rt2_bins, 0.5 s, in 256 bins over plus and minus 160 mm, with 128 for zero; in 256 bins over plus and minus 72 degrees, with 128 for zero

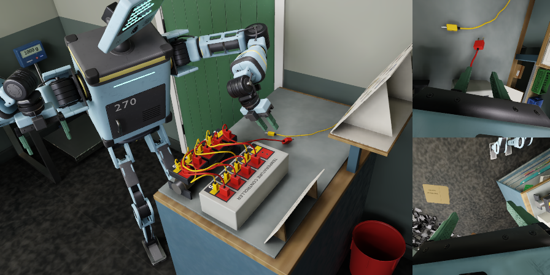R 321 -367 310, 0 0 -100, 0 100 0, 110. L 519 358 139, 29 40 -87, 86 28 42, 43. Base. Camera 1362 -342 936, -71 36 -60, 52 85 -11

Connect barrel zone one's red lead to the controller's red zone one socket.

0 128 128 128 128 128 128 0 111 166 94 123 99 129 156 128 128 128
